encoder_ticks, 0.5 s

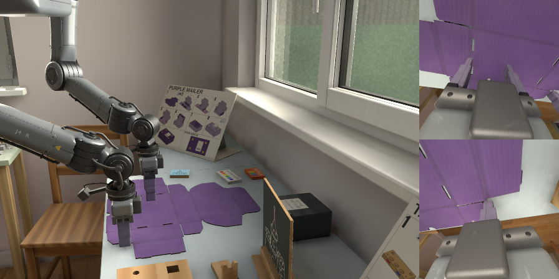R joints -21 4 -13 89 3 -67 -1, 258 -192 14, 0 0 -100, 21 -98 0, 0. L joints -11 0 -34 82 21 -72 26, 289 59 35, 0 0 -100, 21 -98 0, 72. Torso joints 604. Base. Camera 453 -1025 525, 2 96 -29, 100 -2 -1
1804,2094,1905,3062,2079,1280,2034,0,1928,2048,1664,2981,2282,1227,2342,72,604,0,0,2048

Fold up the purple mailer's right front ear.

1781,2097,1909,3074,2074,1293,2032,0,1940,2017,1653,2897,2281,1285,2358,94,604,0,0,2048
